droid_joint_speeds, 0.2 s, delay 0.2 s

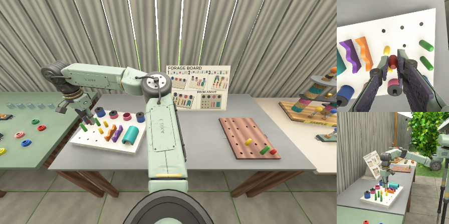R joints 0 108 -89 83 -72 94 -76, 640 387 131, 0 -1 -100, 34 94 -1, 15. Torso joints 617. Base. Head 0 42. Camera 239 0 553, 74 0 -67, 0 -100 0

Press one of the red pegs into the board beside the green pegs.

[-0.04, -0.15, -0.13, 0.03, -0.12, -0.16, 0.04, 1.00, 0.000, 0.000, 0.000, 0.00, 0.00, 0.00]
